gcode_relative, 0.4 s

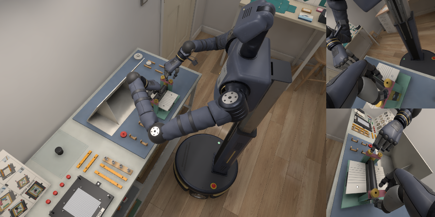R 390 -126 165, 3 2 -100, 73 68 4, 18, tips 14 24 124, 15 70 126, 6 43 74, -10 41 64, -21 39 58. L 442 48 172, -3 -2 -100, 75 66 -3, 18, tips 16 -24 124, 15 -69 125, 7 -43 71, -10 -40 65, -21 -39 59. Base. Camera 234 812 1194, 12 -56 -82, -97 -25 4

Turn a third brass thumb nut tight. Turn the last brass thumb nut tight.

T1 G91 G1 X14.6 Y-4.2 Z7.7 A-0.3 B0.6 C15.3 S18.1
T1 M100 (thumb) 1.1 0.4 0.0
T1 M100 (ring) 0.0 -1.0 0.9
T1 M100 (little) -0.6 -0.1 1.3
T2 G91 G1 X10.3 Y-2.9 Z2.1 A0.4 B-0.5 C16.1 S17.9
T2 M100 (middle) 0.1 0.4 2.5
T2 M100 (ring) 0.1 0.0 1.0
